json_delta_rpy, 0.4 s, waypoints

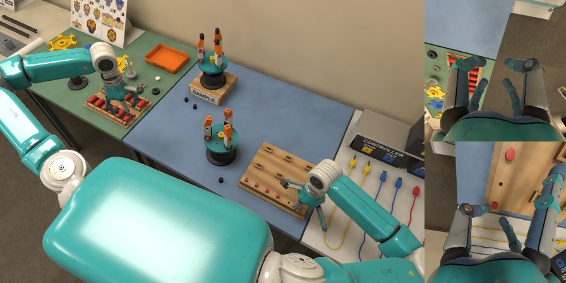R 350 -293 61, 1 1 -100, 80 -61 0, 24, tips 0 -19 123, 94 0 111, 0 19 123, -96 0 109. L 367 387 224, 0 0 -100, -60 -80 0, 44, tips 0 29 123, 29 0 123, 0 -29 123, -29 0 123. Base. Camera -81 -173 932, 51 25 -82, 42 -91 -2

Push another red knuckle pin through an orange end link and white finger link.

{"right": {"position": {"x": -1.1, "y": 1.7, "z": -21.6}, "rotation": {"roll": 0.0, "pitch": 0.1, "yaw": 0.0}, "grip": 0.13, "thumb": {"thumb_x": 0.0, "thumb_y": 4.0, "thumb_z": 0.0}, "index": {"index_x": 3.0, "index_y": 0.0, "index_z": -3.0}, "middle": {"middle_x": 0.0, "middle_y": -4.5, "middle_z": 0.0}, "ring": {"ring_x": 0.1, "ring_y": 0.0, "ring_z": 0.4}}, "left": {"position": {"x": -0.2, "y": 0.1, "z": 0.0}, "thumb": {"thumb_x": 0.0, "thumb_y": 0.1, "thumb_z": 0.0}, "index": {"index_x": -0.3, "index_y": 0.0, "index_z": -0.1}, "middle": {"middle_x": 0.0, "middle_y": -0.1, "middle_z": -0.1}, "ring": {"ring_x": -0.1, "ring_y": 0.0, "ring_z": -0.1}}}
